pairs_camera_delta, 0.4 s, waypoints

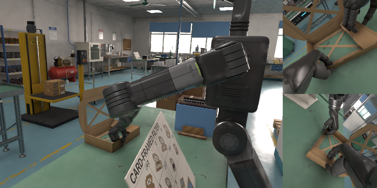R -82 179 1187, -6 98 21, -51 15 -85, 20, tips 16 33 122, 23 68 124, 6 68 123, -10 40 64, -21 39 57. L -103 253 1014, 16 95 26, 88 -2 -47, 0, tips 13 -39 124, 21 -49 124, 7 -50 123, -10 -43 56, -22 -41 51. Base. Camera 502, 4 -97 -23

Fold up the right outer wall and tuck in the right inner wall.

R: position x=+0 y=+17 z=+3 rotation rx=+6.0 ry=-1.2 rz=+6.2 grip=+23 thumb thumb_x=-1 thumb_y=-15 thumb_z=+2 index index_x=+1 index_y=+8 index_z=+2 middle middle_x=+0 middle_y=+7 middle_z=+3 ring ring_x=+0 ring_y=+0 ring_z=+2 little little_x=+0 little_y=+0 little_z=+2 | L: position x=+2 y=+13 z=+0 rotation rx=-0.8 ry=+0.1 rz=-0.4 thumb thumb_x=+7 thumb_y=-37 thumb_z=-20 index index_x=-2 index_y=+14 index_z=-7 middle middle_x=-3 middle_y=+13 middle_z=-8 ring ring_x=+0 ring_y=+0 ring_z=+0 little little_x=+1 little_y=+0 little_z=+0 | base forward=+0 left=+0 turn_left=+0.0
